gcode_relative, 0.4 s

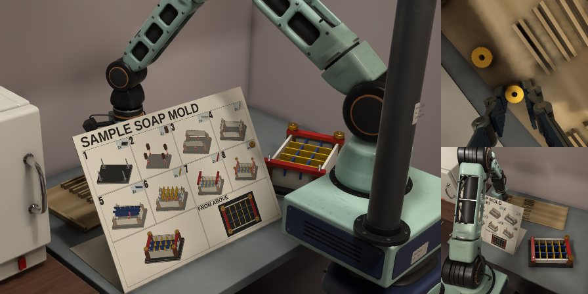R 533 159 31, -1 0 -100, 95 -32 -1, 25. Base. Camera -543 996 796, 62 -65 -43, -71 -70 3

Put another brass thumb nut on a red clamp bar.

G91 G1 X-0.2 Y-14.0 Z59.4 A0.0 B-0.1 C3.0 S15.0
